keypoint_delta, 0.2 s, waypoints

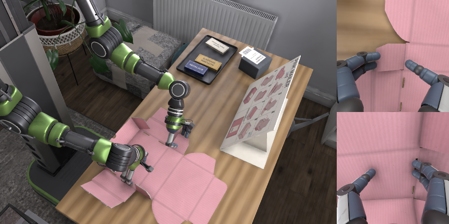R -92 1082 513, 0 100 0, -55 0 -84, 79, tips 0 -47 144, 12 49 146, -12 50 145. L 84 1072 645, 23 95 -21, -57 -5 -82, 52, tips 0 33 129, 12 -32 131, -12 -40 132. Base. Camera 1900, 3 80 60, 100 -3 0

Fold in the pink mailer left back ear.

R499517501497501491500498500t500501501i500497500m500496501 L496483490508500513490499488t500500501i500500500m500518495 B500500500
